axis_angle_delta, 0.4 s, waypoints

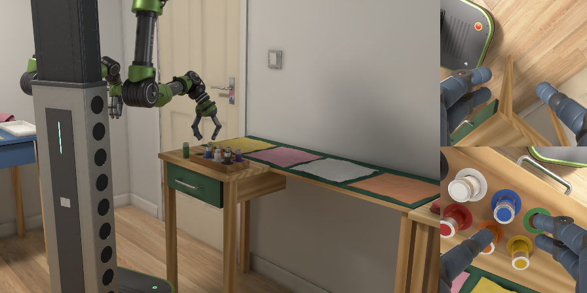R 351 -280 900, 1 0 -100, -23 97 0, 41, tips 0 -30 145, 12 28 147, -12 29 146. L 359 200 953, 0 0 -100, 94 34 0, 45, tips 0 32 146, 12 -30 147, -12 -30 147. Base. Camera -1338 -1252 1337, 86 46 -24, 47 -88 0

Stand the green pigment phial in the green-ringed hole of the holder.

right position: 3.7 11.2 -0.2; rotation: -0.01 0.05 1.00 7.6; thumb: 0.0 0.0 0.0; index: 0.0 0.0 0.0; middle: 0.0 0.0 0.0
left position: 0.0 0.0 0.0; gripper: 4.6; thumb: 0.0 0.0 0.0; index: 0.0 0.0 0.0; middle: 0.0 0.0 0.0
